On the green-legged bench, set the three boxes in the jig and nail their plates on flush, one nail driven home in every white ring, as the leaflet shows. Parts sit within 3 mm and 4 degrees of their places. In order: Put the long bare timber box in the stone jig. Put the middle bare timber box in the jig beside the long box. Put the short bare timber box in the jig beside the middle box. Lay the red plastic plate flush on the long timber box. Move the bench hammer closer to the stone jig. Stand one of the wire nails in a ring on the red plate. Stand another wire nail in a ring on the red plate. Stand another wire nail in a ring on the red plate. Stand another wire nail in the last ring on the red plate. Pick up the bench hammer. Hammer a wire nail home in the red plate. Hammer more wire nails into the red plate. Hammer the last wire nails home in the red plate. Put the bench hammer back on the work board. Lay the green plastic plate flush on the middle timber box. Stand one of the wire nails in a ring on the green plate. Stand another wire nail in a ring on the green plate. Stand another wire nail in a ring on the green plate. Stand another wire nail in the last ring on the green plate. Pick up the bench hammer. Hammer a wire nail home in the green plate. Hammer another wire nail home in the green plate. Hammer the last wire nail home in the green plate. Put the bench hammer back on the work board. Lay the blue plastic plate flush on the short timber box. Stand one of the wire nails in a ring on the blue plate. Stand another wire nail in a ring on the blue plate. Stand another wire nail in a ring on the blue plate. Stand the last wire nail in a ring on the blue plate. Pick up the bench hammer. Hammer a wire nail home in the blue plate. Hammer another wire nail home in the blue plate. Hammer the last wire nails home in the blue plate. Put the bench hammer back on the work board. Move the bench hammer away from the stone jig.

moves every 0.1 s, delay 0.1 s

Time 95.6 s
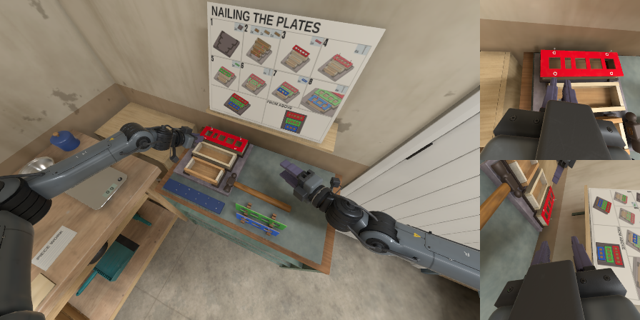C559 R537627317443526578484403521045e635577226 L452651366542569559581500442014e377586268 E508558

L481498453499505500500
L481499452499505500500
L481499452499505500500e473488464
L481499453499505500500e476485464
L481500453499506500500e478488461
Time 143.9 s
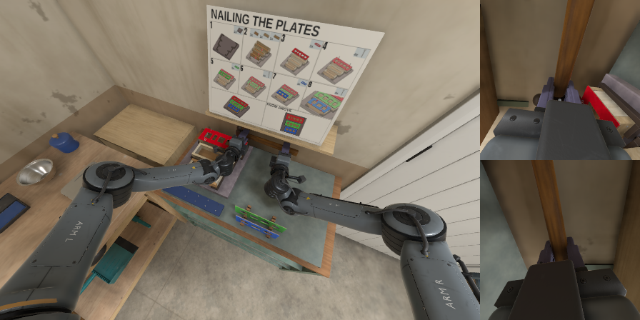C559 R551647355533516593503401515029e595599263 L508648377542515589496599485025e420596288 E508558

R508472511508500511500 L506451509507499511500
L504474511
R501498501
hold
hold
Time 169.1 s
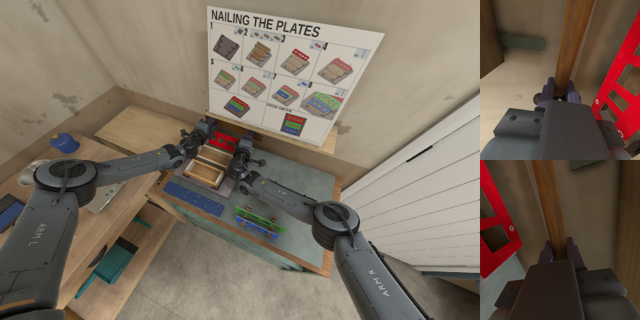C559 R513650372532517593501401517029e557611266 L470650393541513590500599485025e404593283 E508558

R507466517511500517500 L507436514509500517500e492458506
R499504505496500493500 L499516506496501492500e504514499
R492538485486500479500 L491581486486500478500e510552492
R498510488499500499500 L499513488499500498500e501508500
R508463513514500521500 L508427509513500523500e491451507
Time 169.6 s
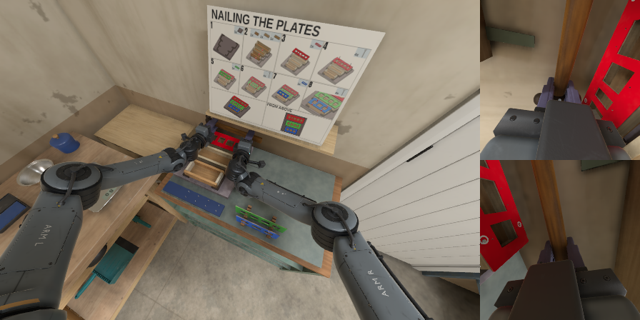C559 R513650372532516593503401516029e558610267 L470650393540514590499599485025e404591284 E508558

R506478514506500508500 L505459513506500508500e496478504
R496526495488500482500 L494560496489500481500e509541494
R495532481 L492566483
R504487493503500505500 L502477493504500505500
R510466512508500513500 L506447509507499514500e491465505
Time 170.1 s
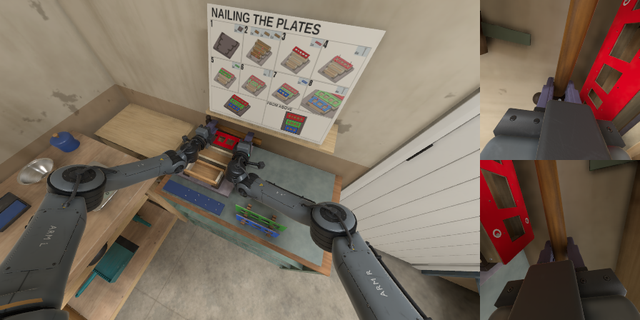C559 R513648371532516594504401515029e560609268 L471649393540516590496599485025e403590285 E508558

R507475514506500508500 L505458514e497478504
R502493504 Le500496501
hold
hold
L500496503
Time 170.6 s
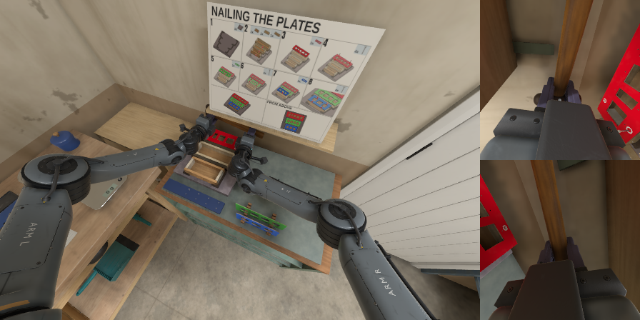C559 R515641374530513595513401509028e562608268 L472637395538515591486599490024e402584285 E508558

hold
hold
hold
hold
L499498502
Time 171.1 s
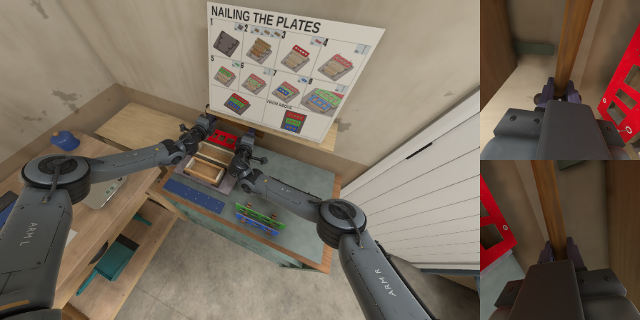C559 R515640374530513595513401509028e562608268 L472637395538515591486599490024e402584285 E508558

R502502501499500499500 L500503501500500498500
R503506499498500498500 L500510500499500497500
R504510498497500496500 L502517499498500495500
R504512499496500495500 L502522499497499494500
R504512499497500496500 L501519499497499495500
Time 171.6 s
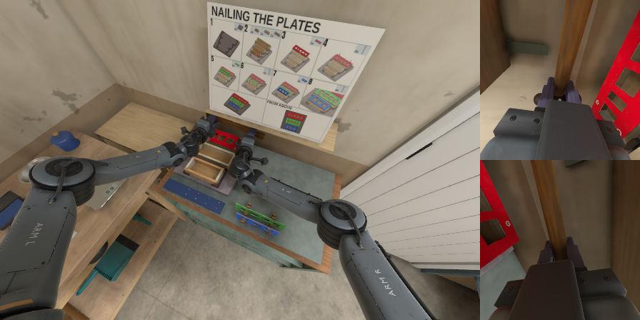C559 R516644374530515594508401513028e562609267 L473643394539516591492599487024e404590285 E508558

R503509499498500497500 L501513500499500497500
R501507500 L499509501499500498500
R500506501 L498506501500500499513
L499503501
hold
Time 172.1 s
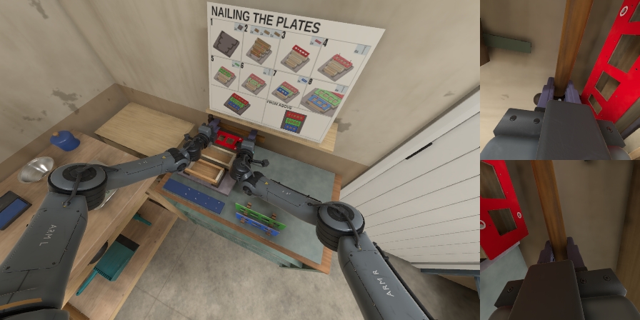C559 R517648374530516594504401516028e561610267 L474650394540516590496599484024e406593284 E508558

hold
R501500500
R501500500 L500501500
hold
L501500502
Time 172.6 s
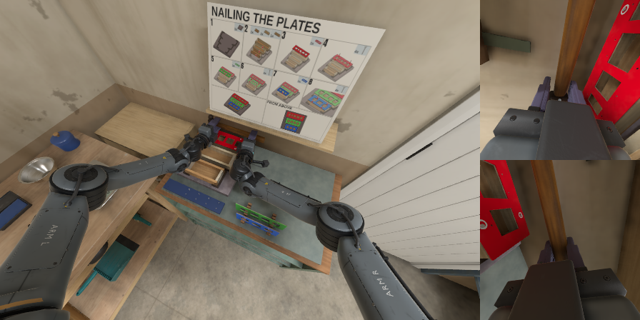C559 R517648374530516594504401516028e562610267 L473650394540516590496599484037e406594284 E508558

L502500504
L502501505500501499500
L501501504
hold
hold
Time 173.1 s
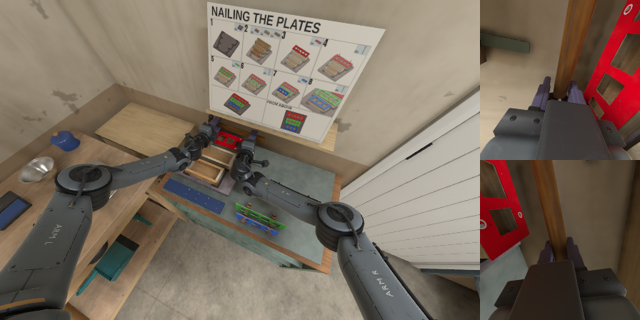C559 R517648374530516594504401516028e561610267 L474650396541516590497599484037e408595285 E508558

L499500501500500500463
hold
hold
hold
hold
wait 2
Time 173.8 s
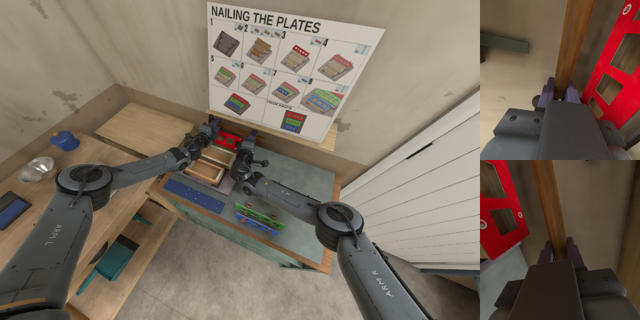C559 R517648374530516594504401516028e561610267 L474650396541516590497599484024e408595285 E508558

hold
R500491500 L499490501e497491502
R500482499 L498480500e492484502
R498473498501498502500 L495469496501497502500e483477499
R495471496502495503500 L490464489502494503500e476474495
R492486493503491505500 L484475480504491505500
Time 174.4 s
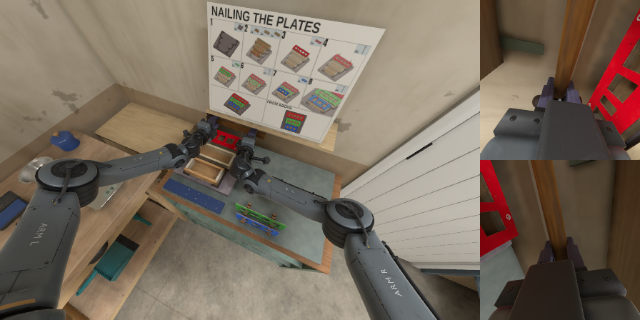C559 R516638372526516595505401515028e568606268 L472639393537516592495599485024e401586284 E508558

R490504491504490507500 L481490476504490506500
R491510492503492506500 L485498479503492505500
R494506496502495504500 L490497488503494503500
R498502501502498502500 L495496497
hold
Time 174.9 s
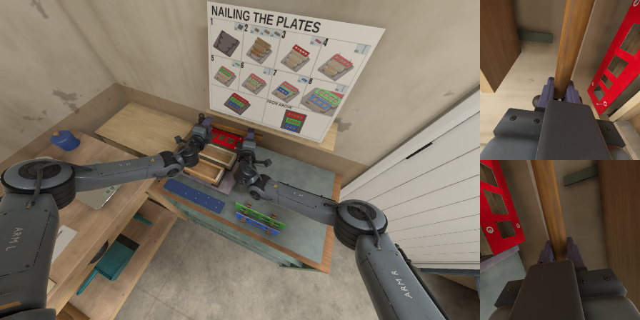C559 R512640369513513598511401512028e572607267 L466637384524514596489599488024e395584282 E508558

R501500500500500501500
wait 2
R500500501
hold
L499498501
R501499501501500502500 L499494501501500501500
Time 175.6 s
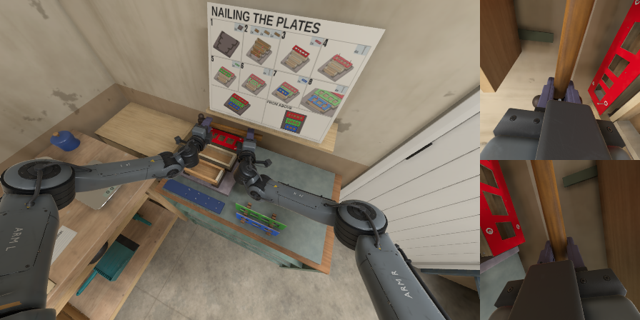C559 R512640369512513598511401511028e572607267 L466637384524514596489599488024e395584281 E508558

R500489505503500507500 L500475504503500506500
R499485506504501509500 L500468506504500508500e496481500
R496512495496501491500 L497527496496500490500e503514500
R494538484489500476500 L493579485490499475500e508545496
R499510494498500497500 L500515493499500496500e502509500
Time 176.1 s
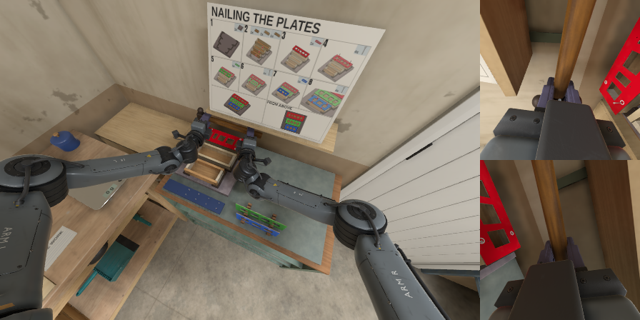C559 R510642369513515598505401514029e571608267 L465641383524515596495599486024e396589280 E508558

R504467515511500524500 L507424513510500524500e494456504
R500485512504500508500 L503468511503500507500e498485503
R495534489490500477500 L495572490490500477500e507545495
R496532481492500484500 L497562481493500483500e507535498
R502482502507500516500e502497501 L506454500507500515500e497472504
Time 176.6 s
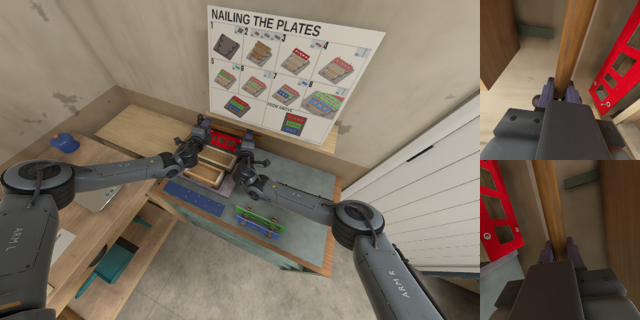C558 R510644369514515598502401515028e571608266 L464645383524515596498599484024e396589280 E508558

R504464520509500521500 L507427516508500522500e493457504
R499501507498500495500 L501508506498501494500e501508499
R495542482489500474500 L494588483489500474500e510552495
R499516486497500495500 L500526485498500494500e503513499
R505463514511500525500 L507422511510500525500e493452505
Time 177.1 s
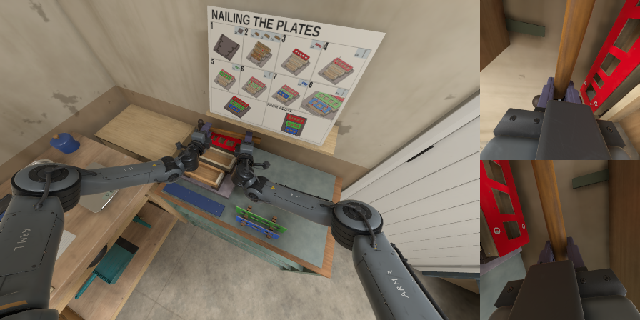C559 R510647367514516598499401516029e570608267 L464648382525515596502599484025e396591280 E508558

R503474517506500513500 L505448516505500513500e495473504
R497524495492500482500 L496553496492500481500e505535496
R496539479490500479500 L495578479491501478500e508544496
R501494495504500509500 L503478494504501508500e498486503
R505461520511500523500 L507423516508500525500e492452505
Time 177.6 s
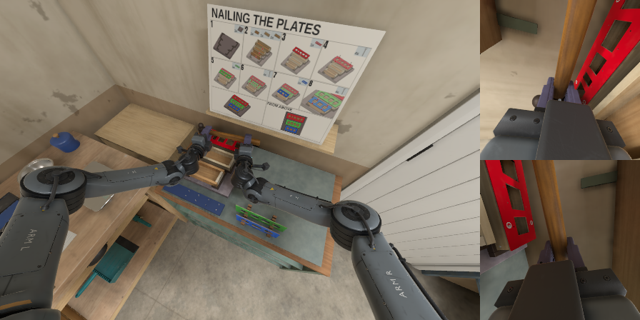C559 R510647367514515598503401515029e570608268 L464647381525515596497599485025e396586282 E508558

R501490511501500502500 L502484510501500500500e499495501
R496539485488500475500 L494583486489500473500e509551494
R498526482495500488500 L498547482495500488500e505526498
R504471508510500521500 L506432506510500521500e494460505
R504467519508499518500 L505436516507500517500
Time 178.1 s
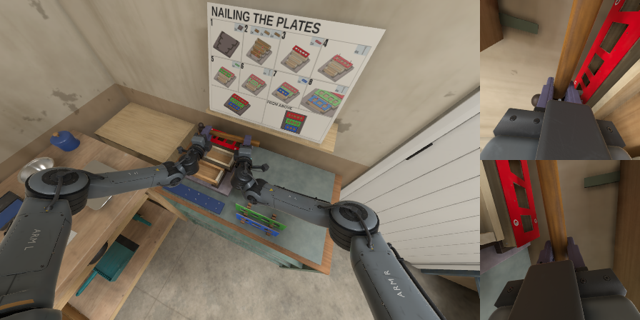C559 R510646367513514598507401513029e570608268 L465645382524515596493599486024e395583283 E508558

R498512502495500489500 L498531501495500487500
R496541480489500476500 L494585481490500476500e510550496
R500505490500500502500 L501502489501500501500e501498501
R505460518511500525500 L507420514509500526500e492451506
R502481515504500507500 L504465514504500507500e498484503
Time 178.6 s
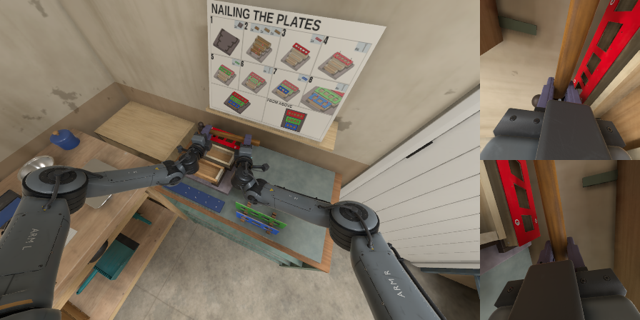C559 R510643369512513598512401511028e571608268 L465640383523514596489599488024e395581283 E508558

R496534489490500477500 L495574490490500476500e509545495
R496534479492500483500 L496565479492501483500e506534496
R502482502506500516500 L505453499506500514500e494471503
R505463521509500521500 L506427516508500522500e491457504
R500500507499500495500 L501505507499501494500e501507499
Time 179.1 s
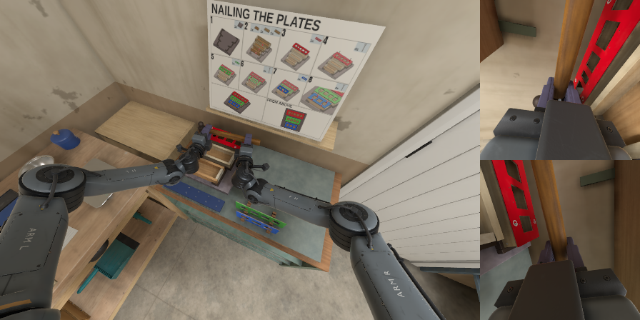C559 R511641370512511599516402509028e571608267 L466635384522513597484598490025e395580283 E508558

R495541482488500474500 L494587484489500473500e510552494
R498516485497500495500 L499526485498500494500e503514499
R505463513511500525500 L506423510510500526500e492453506
R504474517506500513500 L503447515506500514500e494472504
R498523496492500483500 L496551496492500482500e505533496
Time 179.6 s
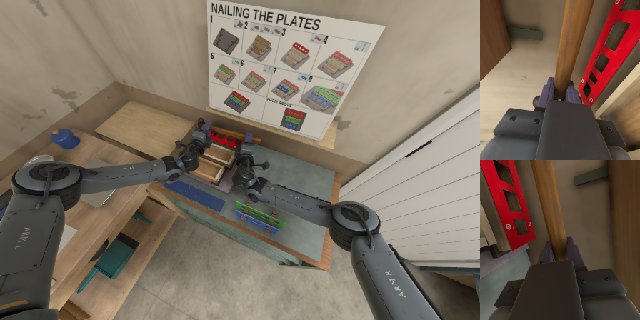C559 R511639371511510599519402507029e571608267 L466631385523511597482598493024e395581282 E508558

R498540478489500477500 L494582479489500477500e508546494
R503500489500500500500 L501498490500500499500e499497501
R507469511506500513500 L503451508503499515500e490466502
R506474514505500510500 L503454513505499509500e495477503
R503492506 L500484505
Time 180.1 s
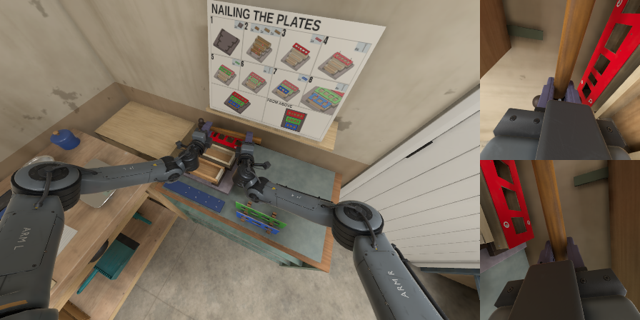C559 R511642368512513598509401512028e572608267 L466640383523515596491599487024e395585282 E508558

R502501497
hold
hold
hold
hold
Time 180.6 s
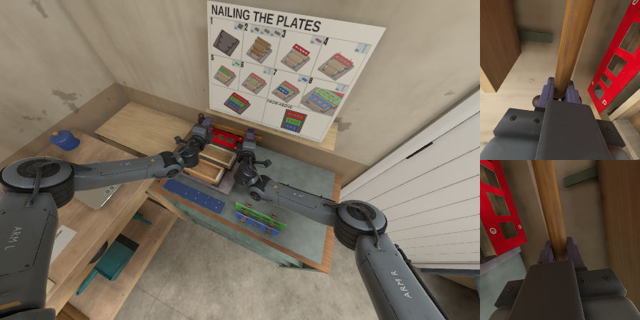C559 R511640369512512599512401511028e572608267 L466636384523514596488599488024e395583282 E508558

hold
R501490507503500509500 L500473506504499508500
R500486510505500512500 L501463508506499511500
R497514498497500493500 L497524498498500492500e503516499
R495549480487500471500 L492599482488500470500e512558495
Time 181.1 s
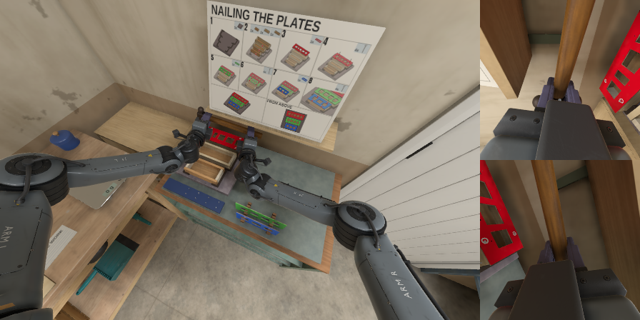C559 R511638371511510599520402507029e571609266 L466629385522512597481598492024e395583282 E508558

R498527485494500485500 L497553485494500485500e506530497
R504472510508500519500 L505439508508500518500e493466504
R504464519508500520500 L504430516508499520500e493459505
R498508501497500492500 L498520502497500491500e503514499
R496542481489500474500 L493587482489500474500e509551494
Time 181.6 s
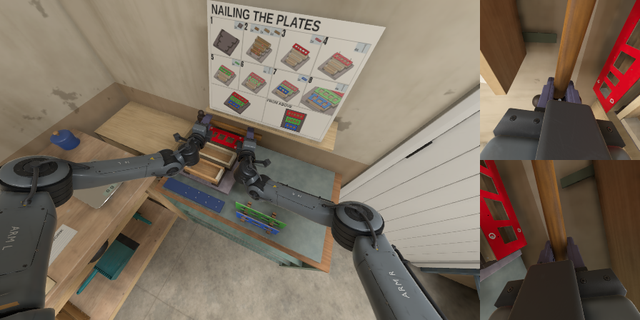C559 R511639371511511599518402509029e571609266 L466632385521513597482598491024e395581282 E508558

R500509489499500498500 L500512488499500497500e501506500
R505460517512500526500 L506419513510500526500e492452507
R503477516505500511500 L503456515505500510500e496477503
R497529491491500479500 L495565493490500479500e507539496
R496536479491500480500 L495572480490500481500
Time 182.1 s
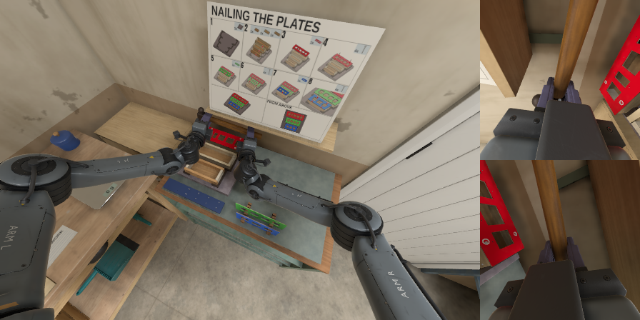C558 R511642371512512598511401511029e570610265 L465639385523513597490599489025e397590280 E508558

R502487499505500512500 L503465497505500511500e495479502
R505460520510500523500 L506423516508499523500e491455504
R501495509499500499500 L502495509500500497500e501501500
R496540484488500474500 L494586485489500473500e511551495
R498520484496500491500 L498537483496500490500e504520499
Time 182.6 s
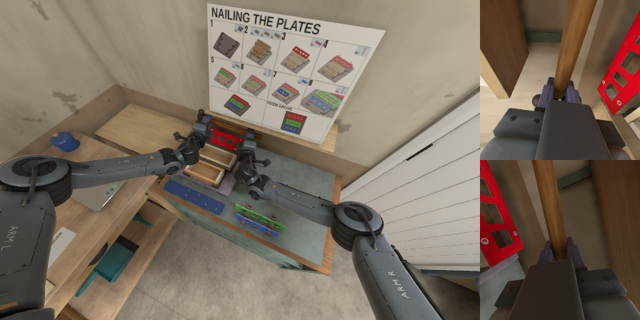C558 R510645369513515598505401514029e570610265 L465644384523515596495599486024e397592280 E508558

R504467510510500523500 L505427508510500523500e492457505
R503471517506500515500 L503442515507500515500e494469504
R498517498494500486500 L497540499494500484500e505528497
R497538481490500477500 L494580482490500478500e509546495
R501498493502500505500 L502488493502500505500e499492502
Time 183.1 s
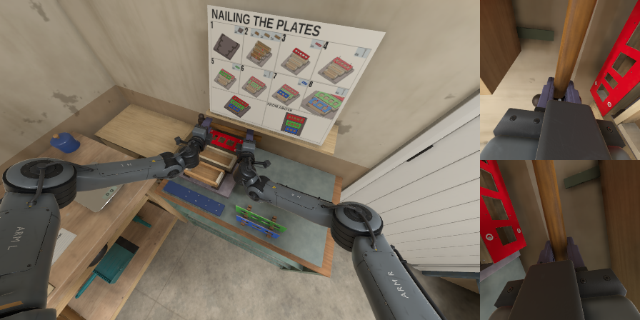C558 R510645369512515598505401514029e571610265 L465644384523515596495599486025e396588280 E508558

R505463517510500522500 L505428513507499524500e491455506
R502491510501500501500 L501488509500500499500e499496501
R497534487490500477500 L495575489490500475500e509547494
R500518484495500489500 L498539484496500488500e504522497
R507474503505500512500 L503453502506499512500e494472504
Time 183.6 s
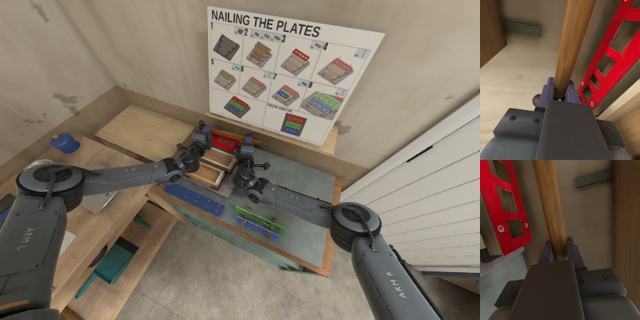C559 R510650366513517598498401517030e570610266 L465650382525515596504599484026e397591281 E508558

R507467515506500512500 L503446513506499513500
L502471512503499505500
R502499500500500501500 L499495501
hold
hold
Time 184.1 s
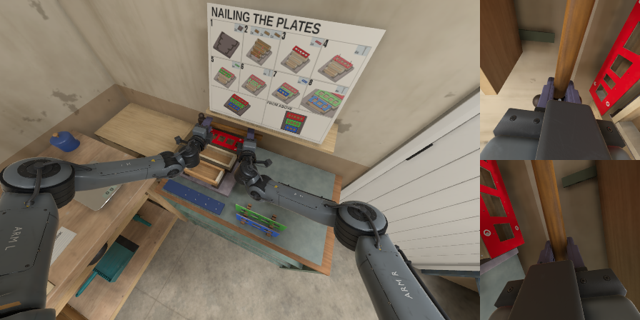C559 R512640370511513599511401511028e573608266 L466636383522514596489599488024e395583282 E508558

hold
R501498502
hold
hold
hold
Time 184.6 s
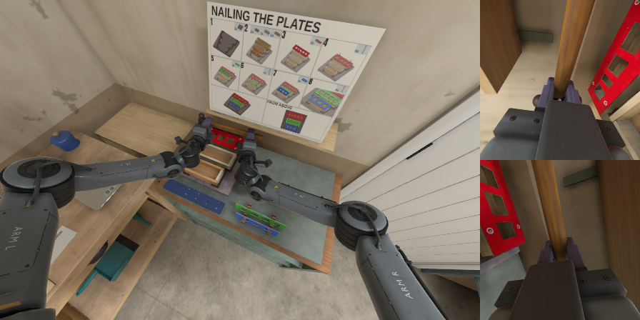C559 R512640369511513599511401511028e573608267 L466637383522514596489599488024e395583282 E508558

R500493507504500508500 L499478506504500507500
R499493509505500511500 L499472507506499510500
R496519496497500493500 L496531496497499491500e506519501
R495547481488500472500 L492595482488500471500e511555495
R498521488495500488500 L498542488495500488500e504524497
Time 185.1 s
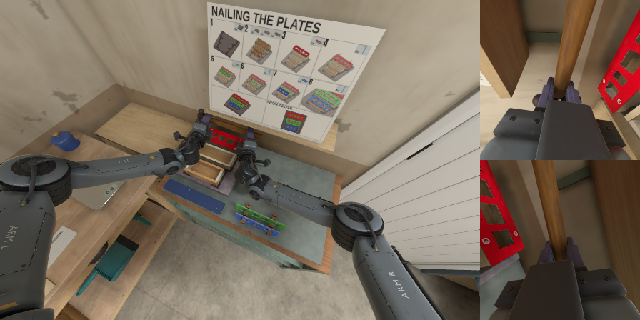C559 R511642370511512599513401510029e571610266 L466637384521514597487599489024e396584282 E508558

R504469512509500521500 L506432510509500520500e494462506
R503473515506500515500 L503447513505500514500e494471505
R497519496493500485500 L497543497494500484500e505528496
R496533483491500480500 L495570483492500479500e508541495
R502492497504500508500 L503477495504500507500e498487503
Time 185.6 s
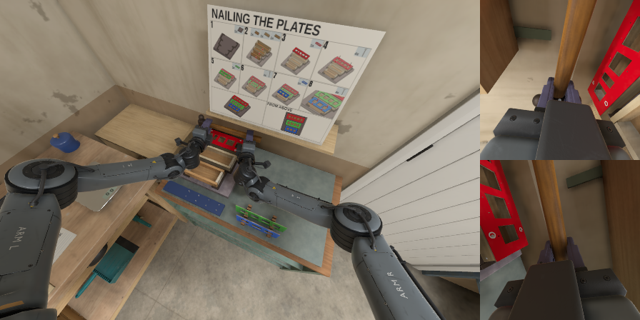C558 R510649368513517598500401517029e570610265 L464650382523516596500599484024e398592280 E508558

R505466516509500520500 L506431513507500522500e492457506
R501496507499500498500 L501498507499500496500e500502500
R496534487490500477500 L494575488490500476500e509546495
R501514485496500491500 L499529486496500491500e502517498
R507471504506500513500 L504451503504500513500e492470504
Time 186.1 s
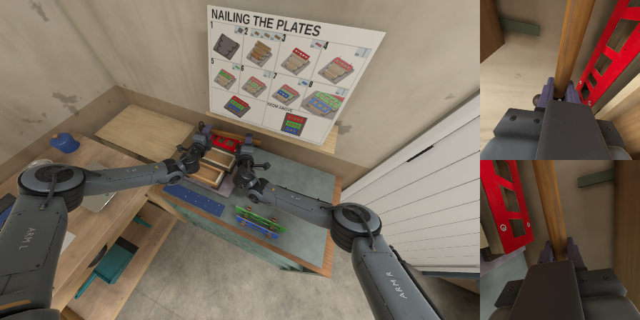C558 R510649368513517598499401517029e570610265 L465650382524515596502599484025e397592280 E508558

R507468516505500512500 L505446514505500511500e493470503
R503485511503500505500 L501475511503500504500
hold
L499502496
hold
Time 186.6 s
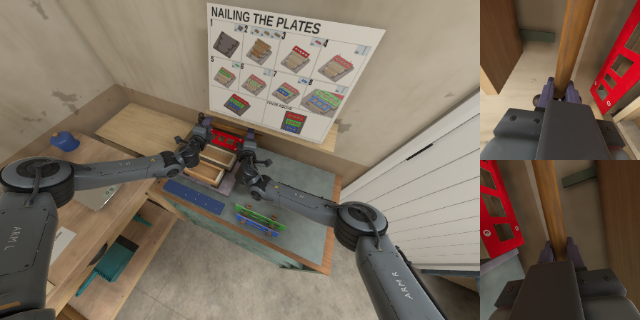C559 R512640370511512599512401511028e573608266 L466636383522514597488599488024e395583282 E508558

hold
hold
hold
hold
L499498501
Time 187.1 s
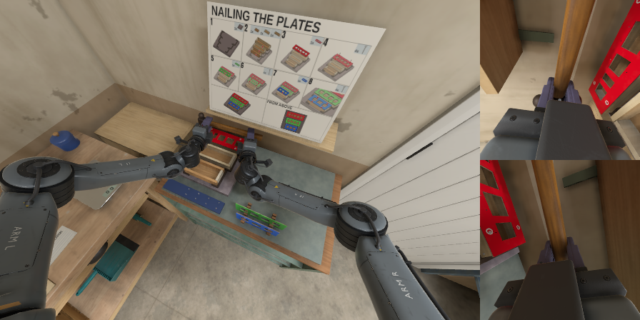C559 R512640370511512599512401511028e573608266 L466636383522514597488599488024e395583282 E508558

R501500501500500500522
hold
hold
hold
hold
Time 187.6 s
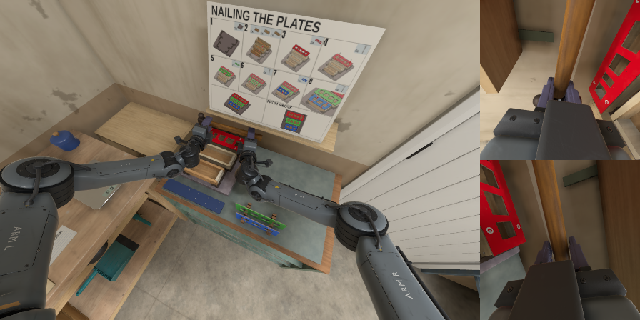C559 R512640370511513599512401511044e573608266 L466636383522514597488599488024e395583282 E508558

hold
R499499499
R499498492
R498497483
R497495469500499500500
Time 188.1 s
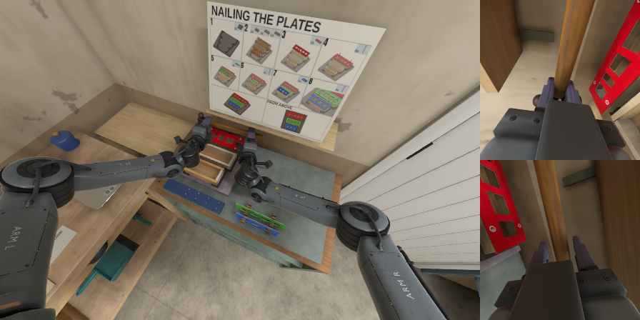C559 R512640366511512599512401511050e575608266 L466636383522514597488599489024e395583282 E508558

R499494459500497499500
R508492460499492498500e532479499
R517491465498487498500e549477491 L500499499
R523490470498484497500 L499498492498501500500
R522490472498482496500 L496497481495504500500
